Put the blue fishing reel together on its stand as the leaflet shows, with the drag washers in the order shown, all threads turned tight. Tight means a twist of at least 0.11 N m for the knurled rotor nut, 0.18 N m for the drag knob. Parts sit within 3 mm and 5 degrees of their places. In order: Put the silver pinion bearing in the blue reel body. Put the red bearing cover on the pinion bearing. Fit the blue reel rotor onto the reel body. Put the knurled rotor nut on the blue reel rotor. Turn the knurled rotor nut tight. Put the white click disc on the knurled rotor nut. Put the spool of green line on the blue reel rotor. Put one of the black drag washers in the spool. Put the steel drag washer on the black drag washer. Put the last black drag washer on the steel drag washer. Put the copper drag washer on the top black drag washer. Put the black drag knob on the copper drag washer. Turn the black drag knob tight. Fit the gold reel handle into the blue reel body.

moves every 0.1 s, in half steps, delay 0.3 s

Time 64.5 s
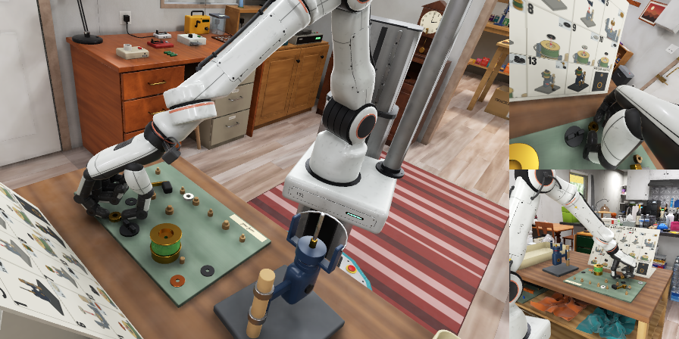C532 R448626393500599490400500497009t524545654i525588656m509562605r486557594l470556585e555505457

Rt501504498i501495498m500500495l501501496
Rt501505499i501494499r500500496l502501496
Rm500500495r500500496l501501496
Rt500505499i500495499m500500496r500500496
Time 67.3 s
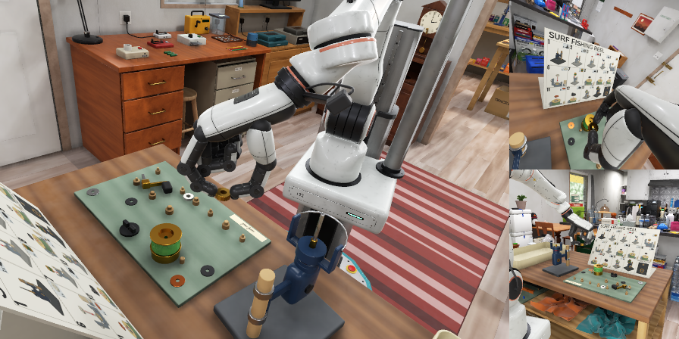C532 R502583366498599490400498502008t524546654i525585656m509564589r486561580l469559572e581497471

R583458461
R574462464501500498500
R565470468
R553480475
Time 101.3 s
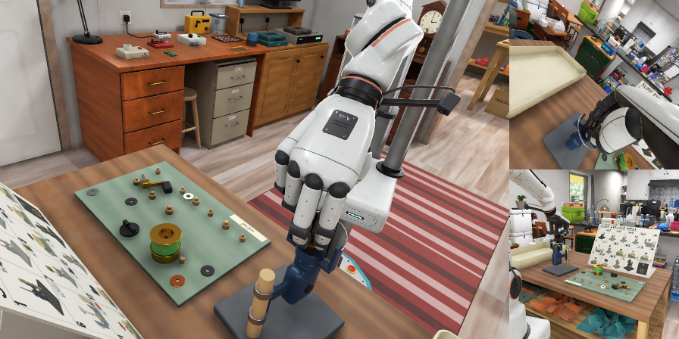C532 R536582349499600498446498416001t523557675i532577676m508580675r486559580l469559573e584497479

R508538502503528497500
R508538502505528497500i500498499
R508538502505528497500
R508536502505528497500
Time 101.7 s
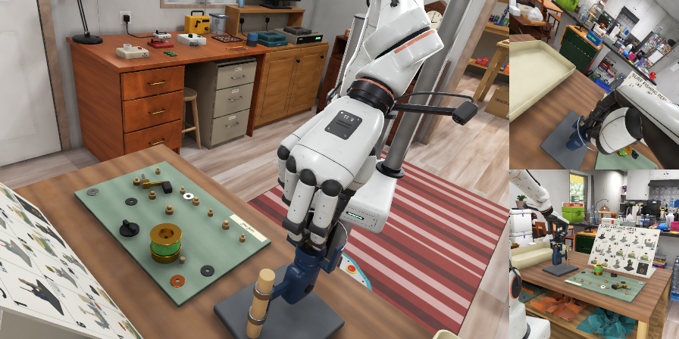C532 R536582349499600498431498428001t522556675i532577676m508580675r486561579l469560572e584497478

R508536502504528499500
R508538502502528499500
R508536502503528497500
R506536502505530497500
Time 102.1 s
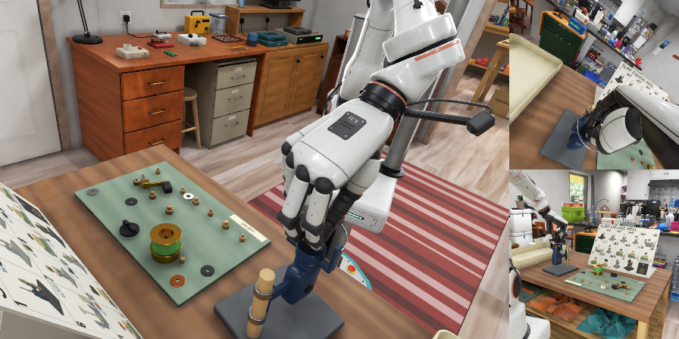C532 R536582349499600499417499444001t522556675i533577676m508580675r486561579l469560572e583497474

R506536502505528497500
R508536502503528497500
R508536502503528497500
R508536502503528497500
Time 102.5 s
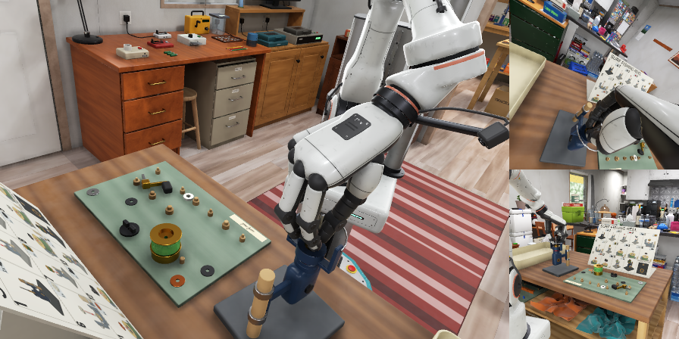C532 R536582349499600499407498463001t522556675i533577676m508580675r486561579l469560572e583497469

R506536500503528497500
R506536500503530497500
R508536502503528497500
R508536502503522497500
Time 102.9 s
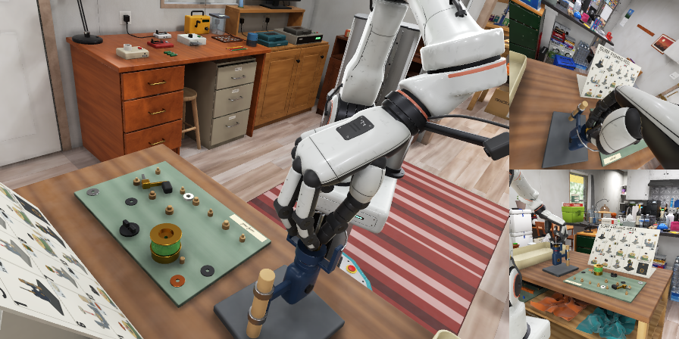C532 R536582348499600499402499482001t521556675i533576675m508581675r486561579l469560572e583498463

hold
hold
R506502502501500498500
R508504502501496498500t503509497i500501500m500496500r500499502l501499502
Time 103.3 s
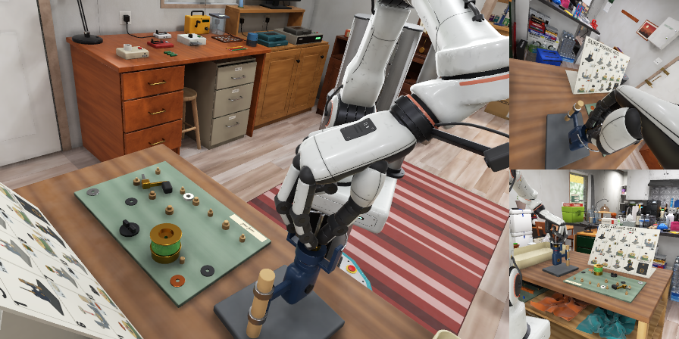C532 R536582348499600500400499500001t520556675i533576675m508581675r486561579l469560572e582499457

R505504504501484498500t502499500i500503501m500503502r500498505l501497507
R505504505501472498500t501492502i501506502m501506503r500495510l502495509
R503504505500466500500t501490503m501507504r500497511l501497509
R505504504498466499500t500491502m501508504
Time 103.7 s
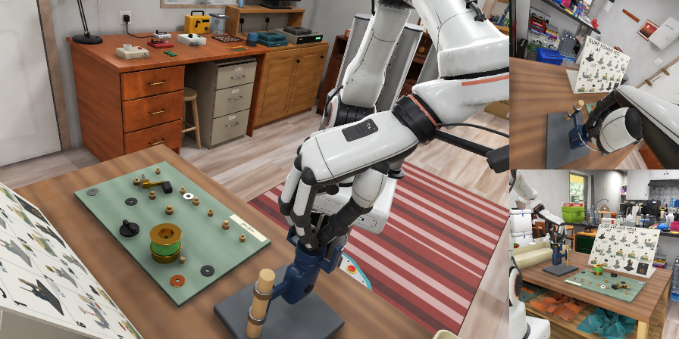C532 R536582348499600500400499497000t520558674i533578676m508577675r486561581l469559573e582500457

R503506503498466499500t500497500m501509504r500500503
R503506503500464500500m501510504r500500502l500500501
R503506503500464500500t500501500m500511505
R503508503498466499500m500511505
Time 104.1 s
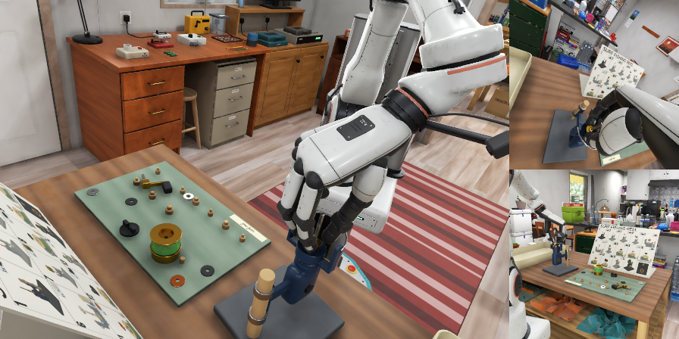C532 R537582349500600501404500473011t522548677i534583678m509578675r486557592l470555584e583498464

R503508503498466499500m500512505
R503510503498466499500m501512506
R503510503498464499500m501513506
R505512504500464500500
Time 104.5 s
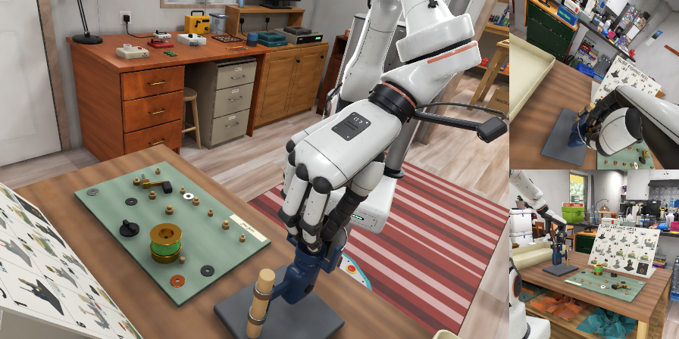C532 R537582349500600502414501449011t522549677i534583678m508580676r486557594l470555584e583497471

R505512504500466500500m501514506
R506512502498466499500m501515507
R504512501498468499500m501516507
R504514501499472498500
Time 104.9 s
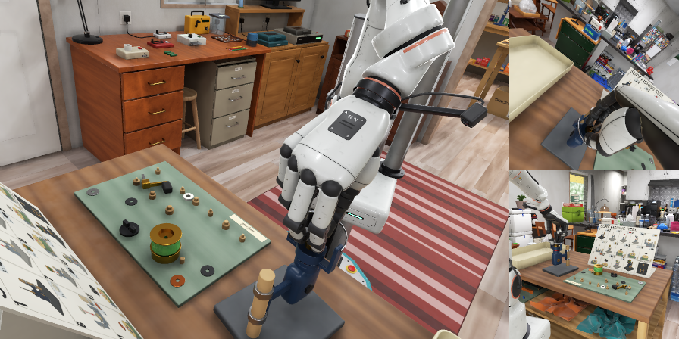C532 R537582350499600502431501428012t522549677i534584678m508580676r486557594l470555584e584497476

R504522501501482498500m502517507
R506528502m502518508
R506528500
Rm502520509
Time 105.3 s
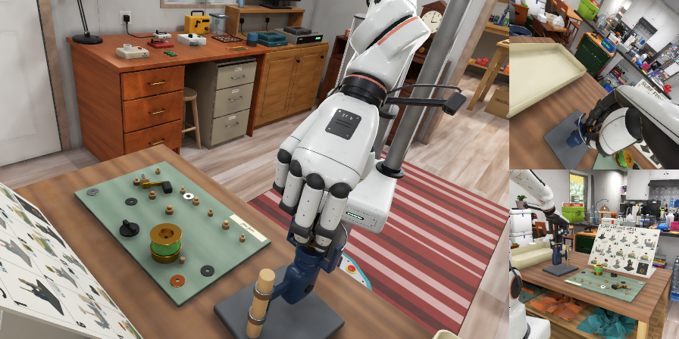C532 R537582350499600501448501415011t522549677i534584678m509580676r486557594l470555584e584497478

Rm502522510
Rm502523510
Rm502524510
Rt500503500i500498500m501513508
Rt500503499i499499500m500507504
Rt501509498i499496499m500501502r500501497l501501498
R509530505t501511497i499495499m500500502r500500496l501501496
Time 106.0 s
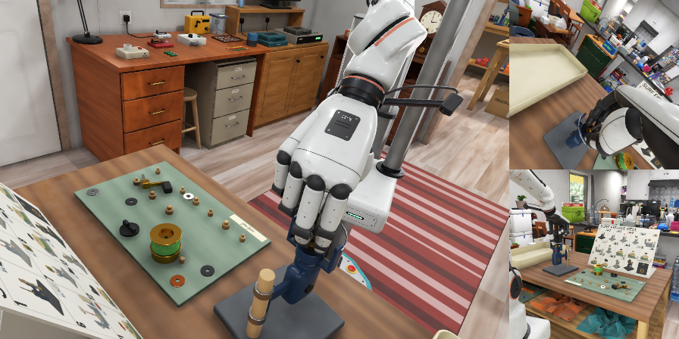C532 R537582350498600501449500414011t522549677i534584678m509579675r486557594l470555584e584497478

R509532507t500505499i500498500m500503503r500500496
R509534507t500505499r500500496l500501497
R509536507t501507498i500499499m500502502r500501496l500501497
R509536507t501508498l500501497
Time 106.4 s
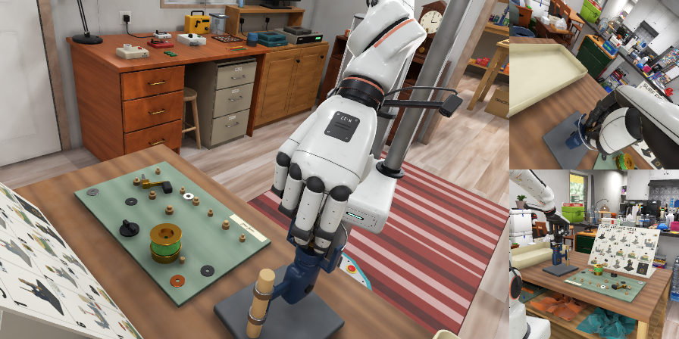C532 R536583349498600501449500414005t521552676i533580677m508577674r486557591l470556582e584497478

R509538507503504497500t501505499m501503504r499501497
R509538507503512497500t501506498m501502503
R509538505503522497500t501505498r500501500
R511540505503528497500
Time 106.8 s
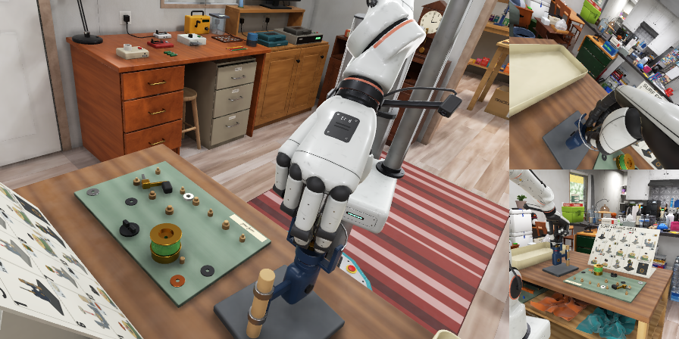C532 R537583349498600500449500414005t521552676i533580677m508577673r486558587l470557578e584497478

R511540505503530497500t502506499l501500501
R511538507503530497500t502506499i500500501m500502504r500500501
R511538507503528497500l500499502
R511540505505528497500r499500501
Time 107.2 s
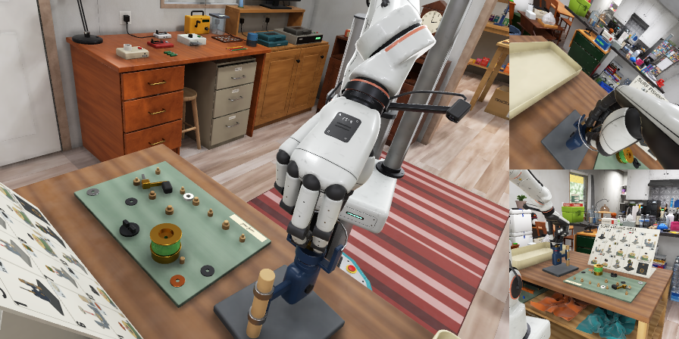C532 R536583349499600500438499421006t520551676i533579677m509578673r486558586l469557577e584497477

R509540507505530495500
R511538507504530495500
R511538507503530497500t503507498i500500499m500500503l501500499
R511540507503530497500t503508498r500500499l501501499
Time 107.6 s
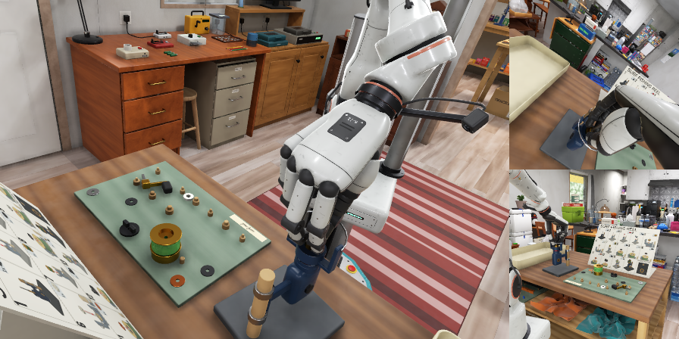C532 R537583349499600500423499436006t519552676i533579677m509578673r486558587l469556579e583497475

R511540507504530495500t504509498r500501498l501501498
R511538507504530495500t504509498i500499500m500499503r500501497
R511540507505530495500t504509498m500498502l500500498
R510540509504530495500t503509498i499498500m500497502r500500498
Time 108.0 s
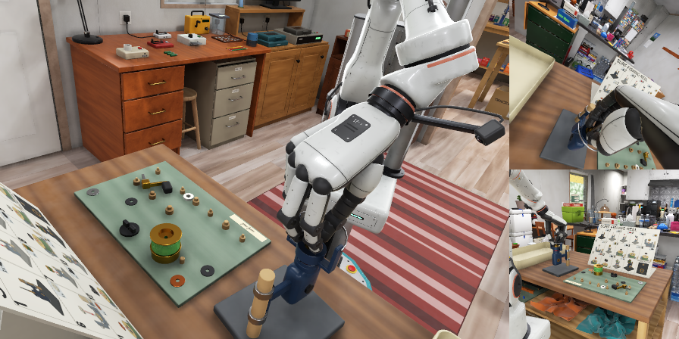C532 R536582348499600499412499453004t519553676i533578676m509579673r486558587l469557579e583497471

R510540509503530497500
R512538508503530497500t504510497i499498499m500496501r500501498l501501498
R511538507504528495500r500501497
R511538507504518495500t504507498i500499500m499497502r500501497l500501497
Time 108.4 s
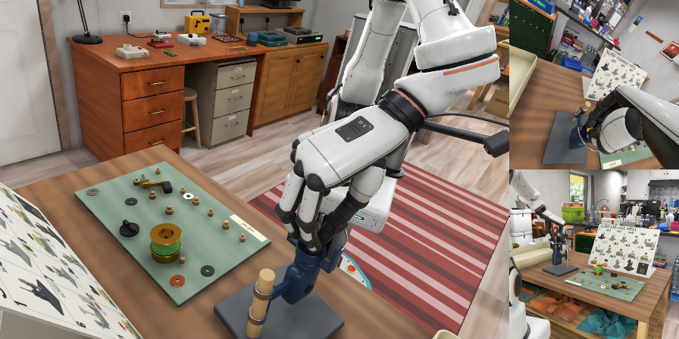C532 R536582348499600500404499473001t519556675i533577676m509579674r486559584l469557576e583498465

Rt503506498i501500500r500501497l500501498
Rm499498502
Rt504505498i500501500r499501499
R504502501500500500500
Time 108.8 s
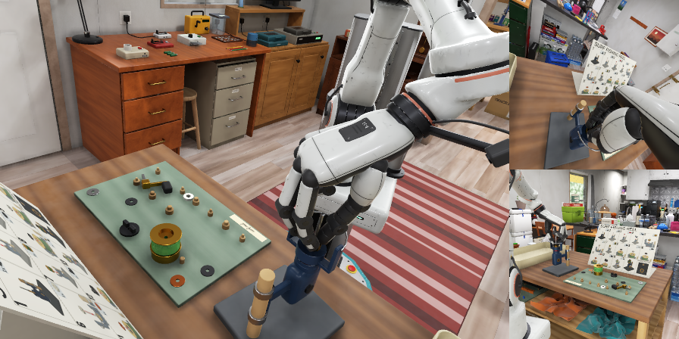C532 R536582348499600500401499490000t519557675i532576676m509579674r486560581l469558574e582499460

Rm500498502
R503504503
Rt501505499
hold
